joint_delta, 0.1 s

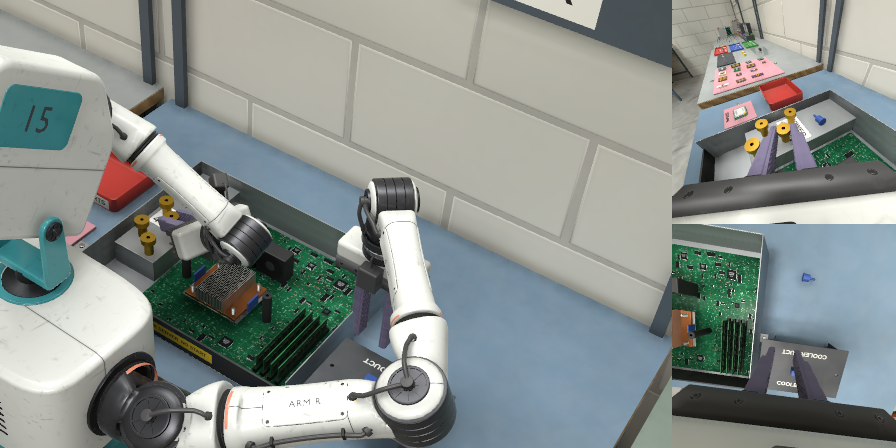R joints 124 59 -106 103 -70 99 -138, 428 -306 100, 0 0 -100, 3 -100 0, 34. L joints 122 -15 -125 86 -77 109 153, 448 111 69, 28 82 -50, 95 -32 0, 23. Torso joints 217. Base. Camera -529 -819 1265, 64 40 -66, 58 -81 7

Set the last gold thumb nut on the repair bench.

L498498499499500499503477 B500500500
